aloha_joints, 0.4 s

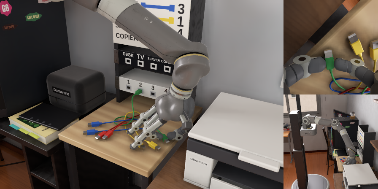R joints 22 89 -48 56 -87 -83 -3, 564 -407 8, 3 26 -97, -69 70 17, 12, tips 0 -20 158, 30 99 175, 0 15 161, -30 100 174. Torso joints 913. Camera -58 -725 495, 76 49 -44, 54 -84 0
[0.390, 1.557, -0.830, 0.982, -1.514, -1.450, -0.044, 0.08, 0.000, -0.020, 0.158, 0.030, 0.099, 0.175, 0.000, 0.015, 0.161, -0.030, 0.100, 0.174, 0.913]

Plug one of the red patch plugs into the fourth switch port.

[0.389, 1.556, -0.830, 0.983, -1.514, -1.449, -0.045, 0.16, 0.000, -0.025, 0.158, 0.030, 0.115, 0.164, 0.000, 0.022, 0.160, -0.030, 0.111, 0.168, 0.913]
